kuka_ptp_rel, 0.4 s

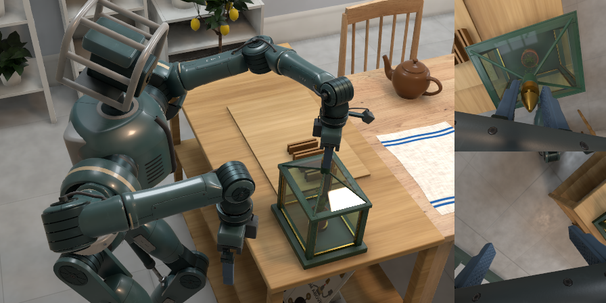R joints -13 128 31 104 -51 93 -150, 380 -330 335, 0 0 -100, 0 100 0, 110. L joints 110 14 -96 62 -72 99 48, 547 77 274, 0 0 -100, 0 -100 0, 32. Torso joints 349. Base. Camera 522 -1129 1321, -14 74 -66, 98 19 0

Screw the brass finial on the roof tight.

R: PTP_REL {A1 -0.06, A2 0.01, A3 -0.01, A4 0.01, A5 -0.02, A6 -0.05, A7 0.01}
L: PTP_REL {A1 2.77, A2 -0.05, A3 -5.25, A4 0.57, A5 4.32, A6 -2.93, A7 47.14}
